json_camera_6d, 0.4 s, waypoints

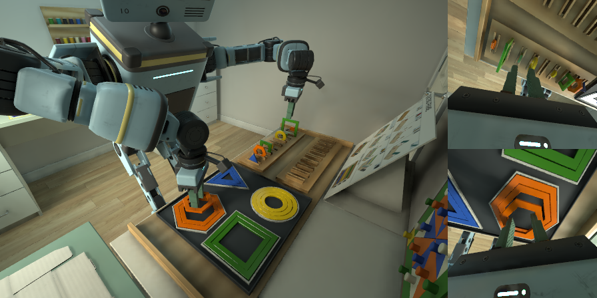R -71 137 561, 2 86 50, -17 50 -85, 33. L 272 -142 851, -1 83 56, -46 49 -74, 20. Base. Camera 1253, -1 -86 -51
{"right": {"position": [-0.071, 0.137, 0.561], "rotation": [0.984, 0.067, -0.163, -0.175, 0.498, -0.849], "gripper": 0.033}, "left": {"position": [0.272, -0.142, 0.851], "rotation": [0.888, 0.261, -0.379, -0.460, 0.494, -0.738], "gripper": 0.020}, "base": [0.000, 0.000, 0.000]}

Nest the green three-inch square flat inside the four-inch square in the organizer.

{"right": {"position": [-0.073, 0.145, 0.564], "rotation": [0.985, 0.084, -0.154, -0.175, 0.502, -0.847], "gripper": 0.037}, "left": {"position": [0.295, -0.153, 0.893], "rotation": [0.757, 0.336, -0.561, -0.653, 0.393, -0.647], "gripper": 0.020}, "base": [0.000, 0.000, 0.000]}
